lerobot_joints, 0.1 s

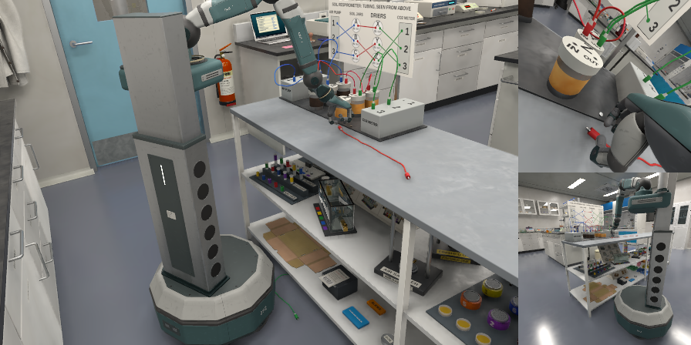R joints 50 64 100 -21 1, 442 -424 823, 0 1 -100, 64 -77 0, 10, tips 18 30 107, 18 65 108, 6 44 74. Torso joints 762. Base. Camera -1047 -1131 1437, 71 55 -44, 58 -81 -8
{"j1.pos": 49.5, "j2.pos": 64.0, "j3.pos": 99.6, "j4.pos": -20.6, "j5.pos": 0.7, "grip.pos": 10, "thumb_x.pos": 17.8, "thumb_y.pos": 29.5, "thumb_z.pos": 106.5, "index_x.pos": 17.5, "index_y.pos": 64.7, "index_z.pos": 107.6, "middle_x.pos": 6.4, "middle_y.pos": 43.7, "middle_z.pos": 74.0, "t1.pos": 762.4, "forward.pos": 0.0, "left.pos": 0.0, "turn_left.pos": 0.0}

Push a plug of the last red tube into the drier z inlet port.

{"j1.pos": 49.5, "j2.pos": 64.8, "j3.pos": 99.3, "j4.pos": -21.0, "j5.pos": 0.7, "grip.pos": 10, "thumb_x.pos": 18.1, "thumb_y.pos": 30.1, "thumb_z.pos": 106.1, "index_x.pos": 17.2, "index_y.pos": 64.5, "index_z.pos": 107.6, "middle_x.pos": 6.4, "middle_y.pos": 43.8, "middle_z.pos": 74.2, "t1.pos": 762.3, "forward.pos": 0.0, "left.pos": 0.0, "turn_left.pos": 0.0}
